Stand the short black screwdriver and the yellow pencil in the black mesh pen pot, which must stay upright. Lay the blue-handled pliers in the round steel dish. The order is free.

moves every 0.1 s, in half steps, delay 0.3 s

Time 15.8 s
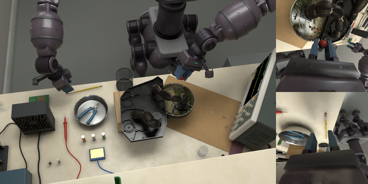C558 R426768421533594507471503596035e421687493 L544731411458585468412453490022e633660464

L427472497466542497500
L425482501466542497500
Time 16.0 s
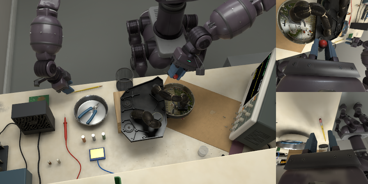C558 R427774423536593509474501597035e421689492 L534727409453580463412455513022e628660464

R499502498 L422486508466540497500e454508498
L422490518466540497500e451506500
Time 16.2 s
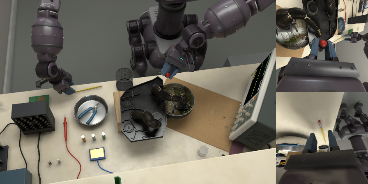C558 R427775423536593508474501597035e421689492 L527724409449576461415459532022e624661463

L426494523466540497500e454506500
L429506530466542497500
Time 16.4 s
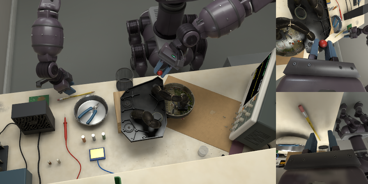C558 R427775423536593509474501597035e421689492 L519723410444572460420465549022e620662462

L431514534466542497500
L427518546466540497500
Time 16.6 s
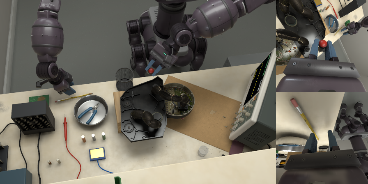C558 R427775423536593508474501597035e421689492 L512721411440569460426471561022e615663462

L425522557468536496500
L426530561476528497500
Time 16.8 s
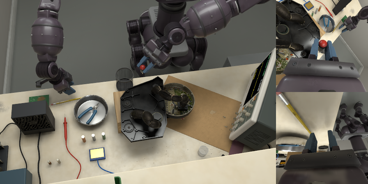C558 R427775423536593509474501597035e421689492 L503723415434564462439483577022e610664462

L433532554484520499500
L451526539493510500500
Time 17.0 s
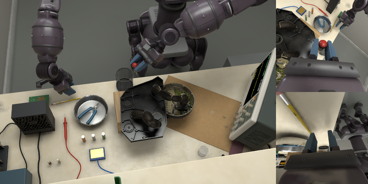C558 R427775423536593508474501597035e421689492 L495725421429561463450494586022e605665463

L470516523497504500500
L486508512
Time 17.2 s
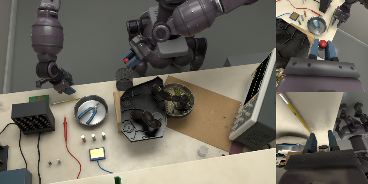C558 R427775423536593509474501597035e421689492 L488729427427559465456499590022e599668463

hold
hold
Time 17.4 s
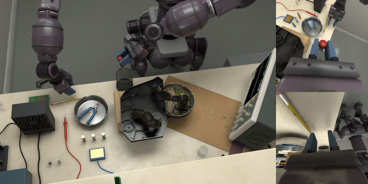C558 R427775423536593509474501597035e421689492 L485730430427559466458500591022e597670463

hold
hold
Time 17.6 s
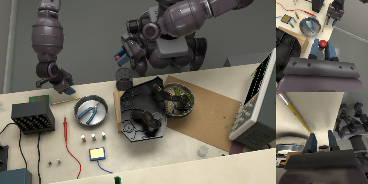C558 R427775423536593508474501597035e421689492 L484731430427559466458501591022e596671463

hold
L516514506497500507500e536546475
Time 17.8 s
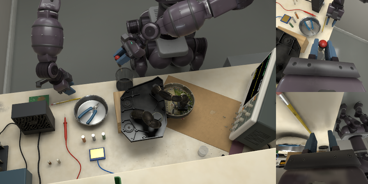C558 R427775423536593508474501597035e421689492 L484731430427559466458500591022e596671463

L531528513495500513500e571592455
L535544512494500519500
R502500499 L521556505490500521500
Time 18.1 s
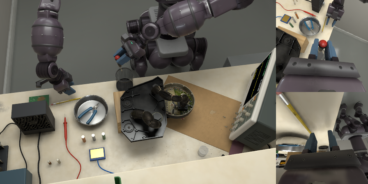C558 R427775423536593508474501597035e421689492 L485731431426558465458501591022e599673461

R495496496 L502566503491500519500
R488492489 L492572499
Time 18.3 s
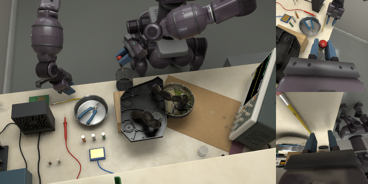C558 R427775423536593509474501597035e421689492 L489736432422552464458500591022e607686456

R476488476 L488568494500500500500
R458484461e512512465 L485560493
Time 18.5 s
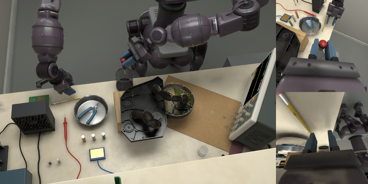C558 R427775423536593509474501597035e421689492 L489741432420547463458500591022e611700454

R450488449 L485550496502500496500
R452502446 L488542494
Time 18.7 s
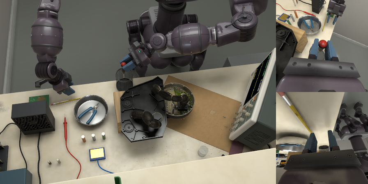C558 R426774421536593508474501597035e421690491 L488748432418544462458500591022e610708454

R462516456 L492528496500500497500
R475518471 L496516498
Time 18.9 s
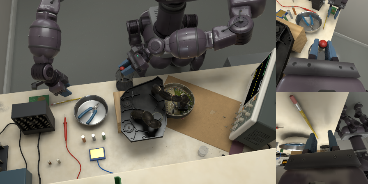C558 R419772415536593508474501597035e423691486 L487755431419546463458500591022e607711455

R489512484 L500508500502500499510
L501504502502500499508
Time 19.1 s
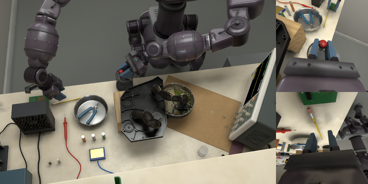C558 R415773411536593509474501597035e426696480 L486759431420546463458500591022e606713455

L500500500500500500500
hold
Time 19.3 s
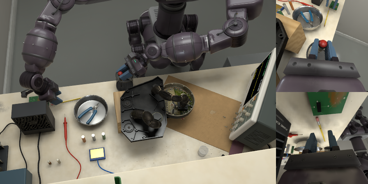C558 R414774409536593508474501597035e427698478 L485759430420547463458500591022e605713455

L500500500
hold
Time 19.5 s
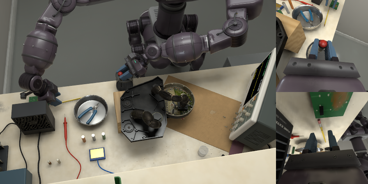C558 R414775409536593508474501597035e427698478 L485760431420547463458500591022e605713455

hold
hold
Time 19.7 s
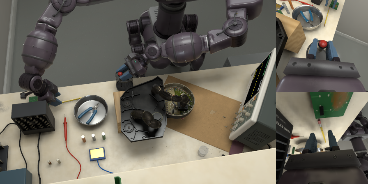C558 R414775409536593508474501597035e427698478 L485760431420547463458500591030e605713455

L507492503
L515480507
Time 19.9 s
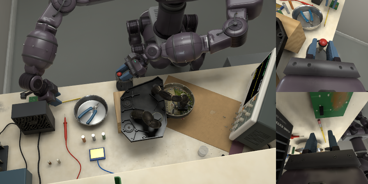C558 R414775409536593508474501597035e427698478 L485760431420547463458500591030e605713455

L537460515
L561446521
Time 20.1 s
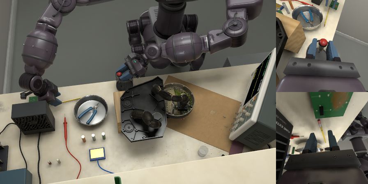C558 R414775409536593508474501597035e427698478 L486760431420547463458500591030e606713455

L588448521
L601458519
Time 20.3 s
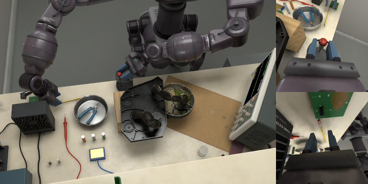C558 R414775409536593508474501597035e427698478 L489756432420547463458500591030e610710454

L610466518
L614470516
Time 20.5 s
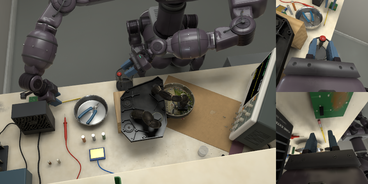C558 R414775409536593508474501597035e427698478 L495751434420547463458500591030e619706453

L615474515e619490520
R498500501 L614478513
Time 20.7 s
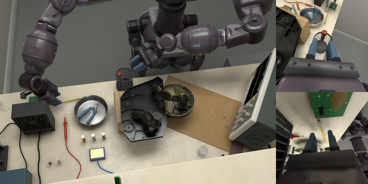C558 R414775409536593508474501597035e427698478 L509746437420547463458500591030e630703453

R498510501 L616480512
R500522500 L614480513e615484542
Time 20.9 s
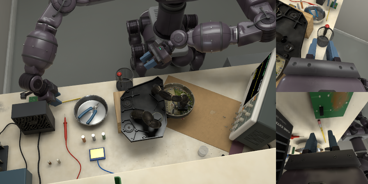C558 R414775409536593508474501597035e427698478 L521743438420547463458500591030e642702455

R506528501 L608482512e609492548
R508528504 L597486510e595486548
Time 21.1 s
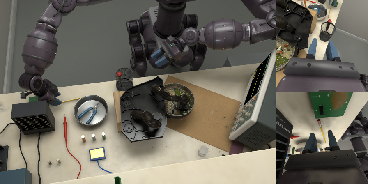C558 R413775409536593508474501597035e427698478 L530742439420547463458500591030e654700459

R507520503 L571488507e566480539
R504512502 L542492505e540484526
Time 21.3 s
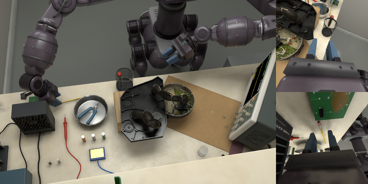C558 R414778409536593508474501597035e428700477 L541739441420547463458500591030e666699464

L518498502e516492513
Le505496504
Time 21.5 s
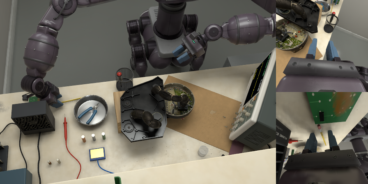C558 R415781409536593508474501597035e427701477 L552737442420547463458500591030e673697468

hold
R502504499500500500465 L500500497
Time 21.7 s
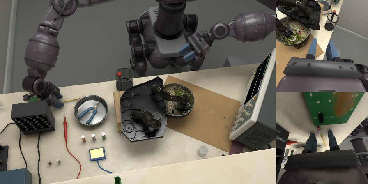C558 R415781409536593508474501597035e428701477 L554737442420547463458500591030e675696470

hold
hold
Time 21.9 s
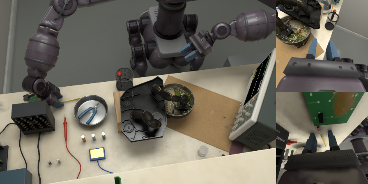C558 R415781409536593508474501597035e428701477 L554737442420547463458500591030e675696470

hold
hold
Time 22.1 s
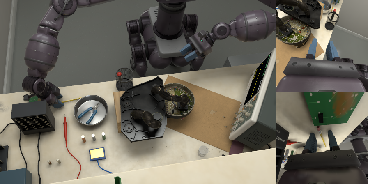C558 R415781409535593509474501597033e428701477 L555737442420547463458500591030e676696470

hold
hold
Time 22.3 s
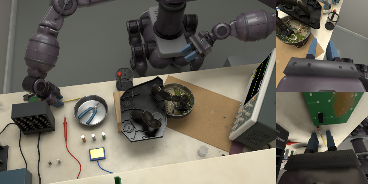C558 R415781409535593508474501597007e427701477 L555737442420547463458500591030e676696470

hold
R497492500
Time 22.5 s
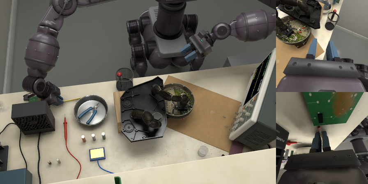C558 R415781409535593508474501597007e428701477 L555737442420547463458500591030e676696470

R496478501501500502500
R503448508499500506500
R516424516495498511500
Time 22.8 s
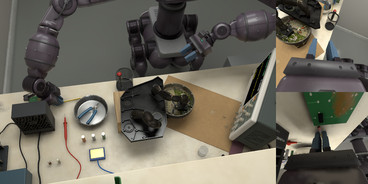C558 R414780409535593509474501597007e427700477 L555737442420547463458500591030e675696470

R530410523489494520500
R540410523485490530500
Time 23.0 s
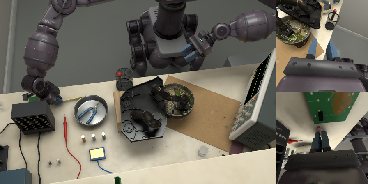C558 R415774410533594508474501597007e426697479 L555737442420547463458500591030e675696470

R552414515480486538500
R559416505477486540500
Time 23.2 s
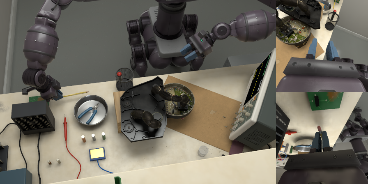C558 R417767412528596506473502596007e423690486 L555737442420547463458500591030e676696470

R568420496478486542500
R571424494478486542500
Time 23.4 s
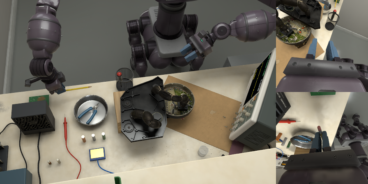C558 R424756414510599498466505594007e421684495 L555737442420547463458500591030e676696470

R575426489477486543500
R576428486477486543500
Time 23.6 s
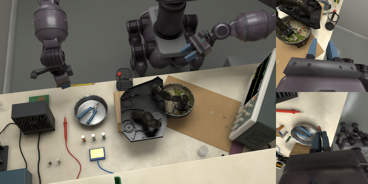C558 R429750414499600493463506593007e420681499 L555737442420547463458500591030e675696470

R579430487478486545500 L500500500
R581434490479486544500
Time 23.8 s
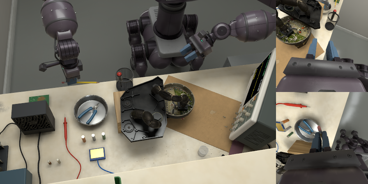C558 R437742413484597484457507590007e420680501 L555737442420547463458500591030e675696470

R583436496478486542500
R586440504478486542500
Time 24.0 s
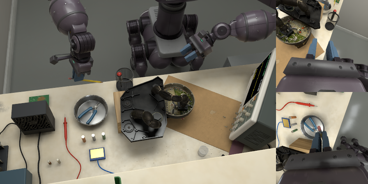C558 R445734412469592476452507587007e421680498 L555737442420547463458500591030e675696470

R588448514478488542500e527502444
R590458525480490538500
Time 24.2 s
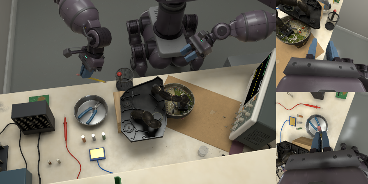C558 R456726411454582465445505583007e422680494 L555737442420547463458500591030e675696470

R586472533487492526500
R577490537493496515500
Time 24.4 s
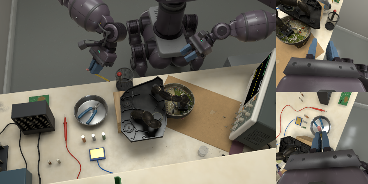C558 R466721413444571457441503581007e425681489 L555737442420547463458500591030e675696470

R554504528497498507500
R531512517
